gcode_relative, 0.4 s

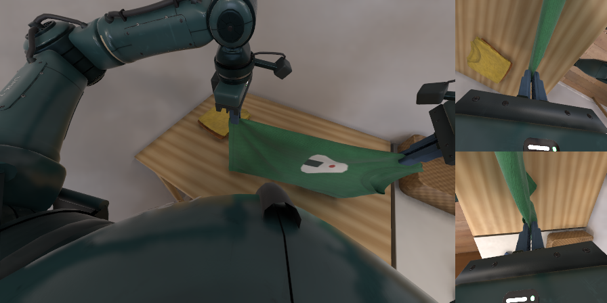R 372 -304 1014, 18 -1 -98, 98 -9 18, 4. L 403 73 1018, 17 -2 -99, -98 8 -17, 5. Base. Head 14 53. Camera 101 18 1275, 59 15 -79, 25 -97 0

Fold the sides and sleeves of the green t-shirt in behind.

T1 G91 G1 X-28.0 Y2.1 Z-28.1 A0.5 B4.8 C0.0 S0.0
T2 G91 G1 X-28.2 Y2.0 Z-27.9 A0.6 B4.7 C0.0 S7.0
